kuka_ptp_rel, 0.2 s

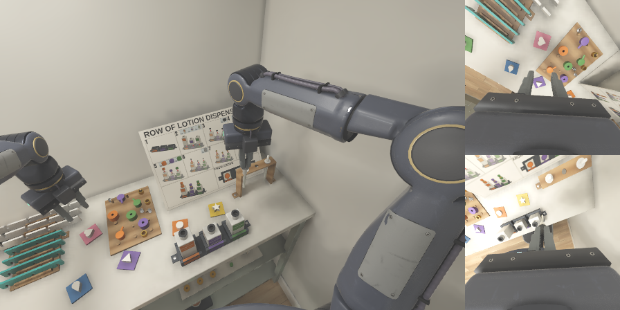R joints -11 22 17 85 -25 84 33, 452 -120 275, 0 -1 -100, 0 -100 1, 6. L joints 8 16 -4 94 -20 66 47, 441 351 182, 0 0 -100, 78 -62 0, 35. Torso joints 529. Base. Camera 54 -13 697, 71 -13 -69, -17 -98 0

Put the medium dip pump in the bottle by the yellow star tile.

R: PTP_REL {A1 -2.20, A2 -2.18, A3 0.84, A4 7.02, A5 0.72, A6 -3.56, A7 4.80}
R: GRIP(0.0)
L: PTP_REL {A1 0.06, A2 0.20, A3 -0.04, A4 -0.28, A5 0.08, A6 0.20, A7 -0.11}
